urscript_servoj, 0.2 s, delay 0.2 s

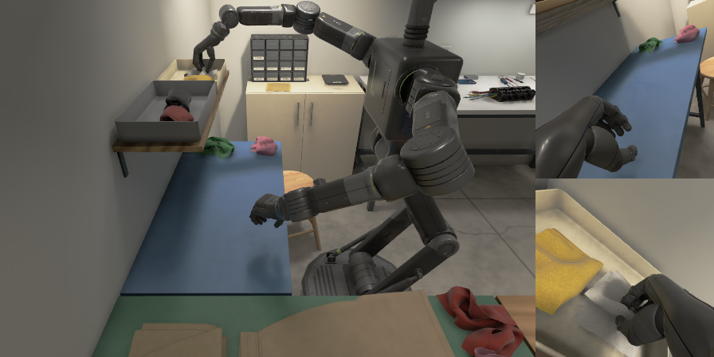R joints 114 36 -117 55 103 -55 17, 671 -324 1171, 0 0 -100, 100 2 0, 3, tips 16 41 122, 21 58 124, 4 60 124, -13 57 122, -28 59 110. L joints 94 72 -130 101 -27 20 110, 414 285 902, 0 -28 -96, -71 67 -20, 22, tips 15 -28 125, 21 -65 125, 4 -66 126, -13 -66 122, -28 -68 109. Torso joints 368. Base. Camera 430 1033 1538, -1 -84 -55, -100 1 0
servoj([1.9916, 0.6264, -2.0471, 0.9575, 1.7990, -0.9592, 0.2925]) # right
rq_move(247) # right
set_thumb([0.016, 0.041, 0.122]) # right
set_index([0.021, 0.058, 0.124]) # right
set_middle([0.004, 0.060, 0.124]) # right
set_ring([-0.013, 0.057, 0.122]) # right
set_little([-0.028, 0.059, 0.110]) # right
servoj([1.6420, 1.2532, -2.2676, 1.7674, -0.4747, 0.3430, 1.9237]) # left
rq_move(196) # left
set_thumb([0.015, -0.028, 0.125]) # left
set_index([0.021, -0.065, 0.125]) # left
set_middle([0.004, -0.066, 0.126]) # left
set_ring([-0.013, -0.066, 0.122]) # left
set_little([-0.028, -0.068, 0.109]) # left
set_torso([0.368])
set_base([0.000, 0.000, 0.0000])

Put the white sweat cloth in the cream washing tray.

servoj([1.9894, 0.6195, -2.0425, 0.9436, 1.8024, -0.9646, 0.2846]) # right
rq_move(255) # right
set_thumb([0.016, 0.046, 0.120]) # right
set_index([0.021, 0.055, 0.123]) # right
set_middle([0.004, 0.058, 0.123]) # right
set_little([-0.028, 0.058, 0.110]) # right
set_thumb([0.015, -0.029, 0.125]) # left
set_middle([0.004, -0.066, 0.125]) # left
set_ring([-0.013, -0.066, 0.121]) # left
set_base([0.000, 0.000, 0.0001])
